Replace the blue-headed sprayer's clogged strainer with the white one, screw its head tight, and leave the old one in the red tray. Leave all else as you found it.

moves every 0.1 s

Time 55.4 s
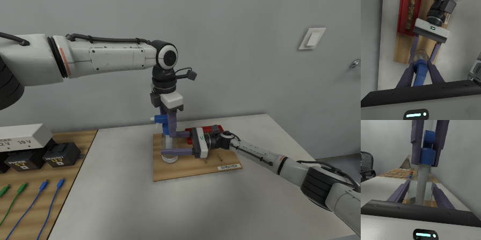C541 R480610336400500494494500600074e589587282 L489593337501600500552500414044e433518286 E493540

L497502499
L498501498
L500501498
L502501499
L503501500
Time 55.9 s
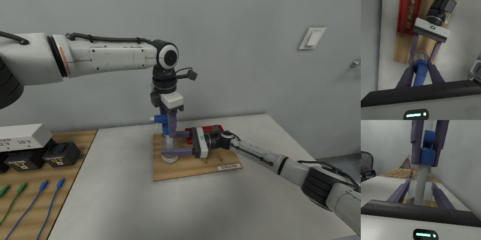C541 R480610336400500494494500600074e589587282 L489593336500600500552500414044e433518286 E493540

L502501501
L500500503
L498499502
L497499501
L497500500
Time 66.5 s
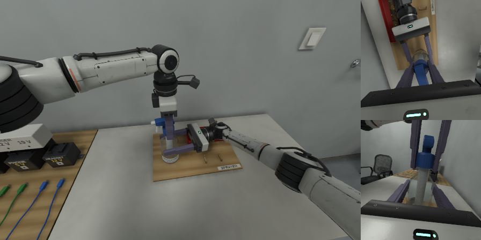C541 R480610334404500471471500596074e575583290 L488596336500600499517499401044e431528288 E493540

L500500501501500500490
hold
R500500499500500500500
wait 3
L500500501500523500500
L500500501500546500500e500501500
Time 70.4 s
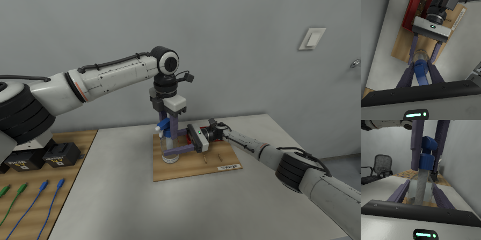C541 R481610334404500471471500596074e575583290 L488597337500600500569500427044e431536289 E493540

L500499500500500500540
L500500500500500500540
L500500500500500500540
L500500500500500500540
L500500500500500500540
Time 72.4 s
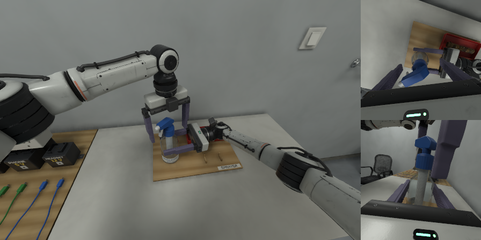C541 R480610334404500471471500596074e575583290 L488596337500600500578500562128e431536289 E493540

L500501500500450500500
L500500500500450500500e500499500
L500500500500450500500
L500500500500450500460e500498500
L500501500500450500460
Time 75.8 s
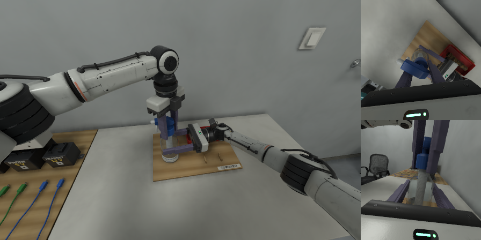C541 R480610335403500476476501597074e578584289 L489597337501600500560500580047e431536289 E493540

R501500495 L498500500500508501490
L498500500500505500490
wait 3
L498500501
hold
hold
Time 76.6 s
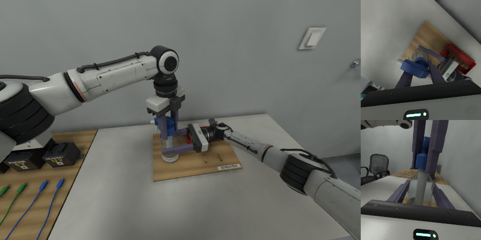C541 R480610335403500476476502597074e578584289 L489597337501600500561500579047e431536289 E493540

L498500501500512501500
L498500501500519501500
L498500501500515500490
L497500501500508500460
L497500502500505500460
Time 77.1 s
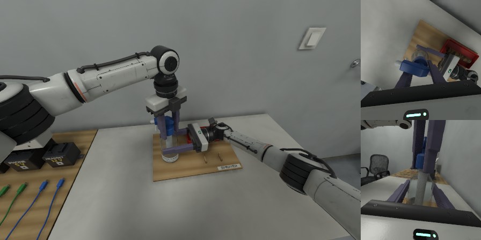C541 R480610335403501476476502597074e577583289 L489597336500600500571499570048e431536289 E493540

L498500502500504501460
hold
hold
L497500502
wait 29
R501500497502497501500 L499500501499502500500
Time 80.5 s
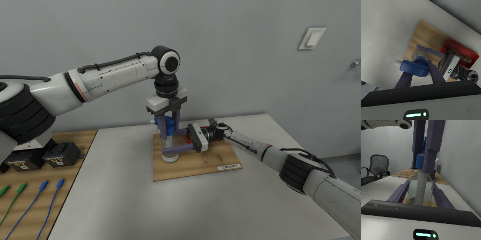C541 R480610335403500476476502597074e577583289 L489597336500600500571500570048e431536289 E493540

R501500499502499501510 L500500500499500500500
R501500500503500501509
L500500500500501500500
R501500499
hold
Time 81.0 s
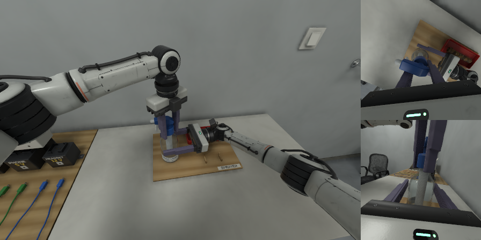C541 R480610335403500476476500597083e578584288 L489597336500600500572500570046e431536289 E493540

hold
L500501500500500500526
hold
hold
hold
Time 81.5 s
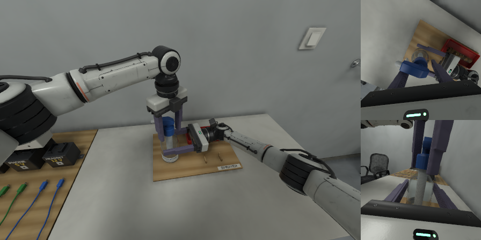C541 R480610335403500476476500597083e577584289 L489597336500600500572500570072e432536289 E493540

R500500500500500500529 L500498500500500499514
L500487500
R501500501500500500535 L499476500500499500514
R510498503 L499470500
R520497505500500500536 L499468500500497500514e505480499
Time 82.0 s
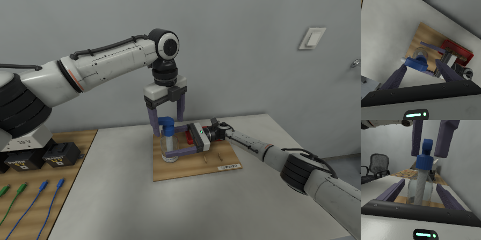C541 R483609336403500475475500597119e578583289 L489586336500600500571500571110e432532289 E493540

R530496507 L499465500500494500500e504478497
R535493507 L499463500500492500514
R539492508500500500503 L500461500500491500500
R542492509500500500506 L500463500500491500500
R543491509 L500477500500494501500
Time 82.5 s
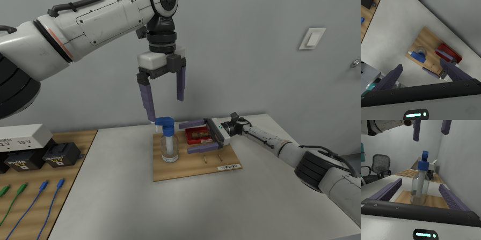C541 R504606341403500476476500597128e586580288 L488566336500600500559499581128e436521287 E493540

R540491508 L500493500
R524495505 L500500500
hold
hold
hold
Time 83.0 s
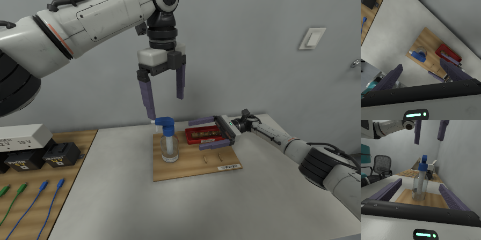C541 R513604342403500476476500597128e588578289 L488566336500600500558500581128e437520287 E493540

R500500500
hold
hold
hold
hold
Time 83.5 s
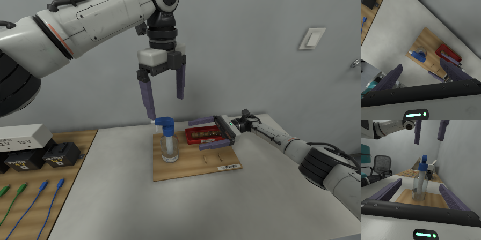C541 R513604342403500476476500597128e588578289 L488566336500600500558500581128e437520287 E493540

hold
hold
hold
hold
hold
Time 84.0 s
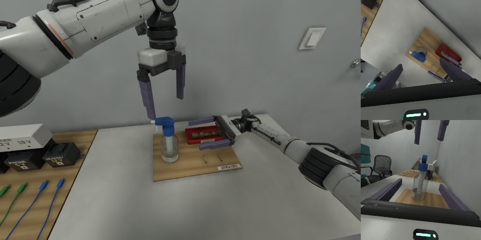C541 R513604342403500476476500597128e588578289 L488566336500600500558500581128e437520287 E493540

done
